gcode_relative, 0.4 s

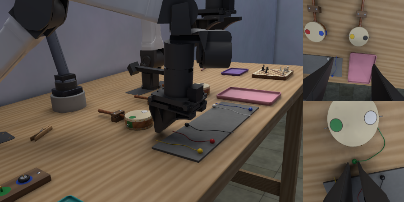R 354 13 17, -11 4 -99, -9 99 5, 16. L 274 308 169, -1 -2 -100, 1 100 -2, 75. Camera 742 -414 256, -66 69 -30, 73 68 -6

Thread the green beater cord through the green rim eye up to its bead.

T1 G91 G1 X-2.4 Y23.0 Z19.0 A-0.7 B-2.1 C-3.8 S15.8
T2 G91 G1 X-0.3 Y0.3 Z0.0
